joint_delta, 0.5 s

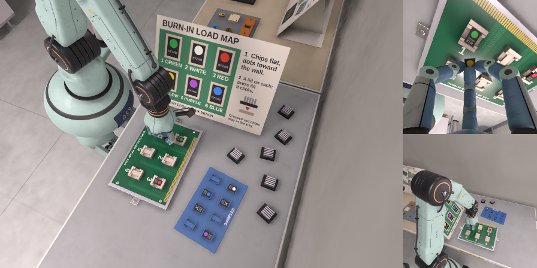R joints 20 8 133 0 33 72, 288 -123 59, -5 -3 -100, -4 -100 4, 13, tips 0 -17 146, 15 9 147, 8 -4 131. Torso joints 253. Camera 548 -448 790, -18 44 -88, 95 31 -4

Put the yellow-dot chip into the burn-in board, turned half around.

R500456568531499799496t500503499i498497499m500500500
